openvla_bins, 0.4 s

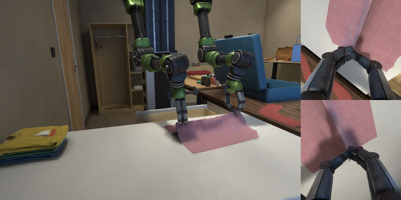R 131 88 789, 12 99 -10, -3 -9 -99, 0, tips 0 -7 145, 12 2 146, -12 4 146. L 400 51 890, 12 99 -10, -58 15 80, 0, tips 0 6 145, 12 -3 146, -12 -3 146. Base. Camera 1149, -4 -97 -24

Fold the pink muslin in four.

127 99 120 100 141 119 0 128 128 128 128 128 128 128 128 128 129 100 118 98 125 122 0 128 128 128 128 128 128 128 128 128 128 128 128
